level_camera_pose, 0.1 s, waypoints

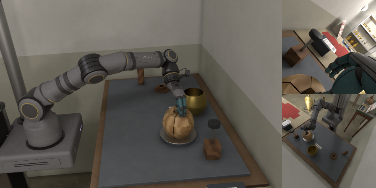R 121 541 883, 3 98 -19, 16 -19 -97, 43, tips 13 11 105, 18 67 106, 4 67 106. Base. Camera 694, -2 46 89, 100 5 0
R530635471503598481516481403043t500500500i500500500m500500500 B500500500

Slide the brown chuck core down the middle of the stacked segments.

R524633490507599486540484410043
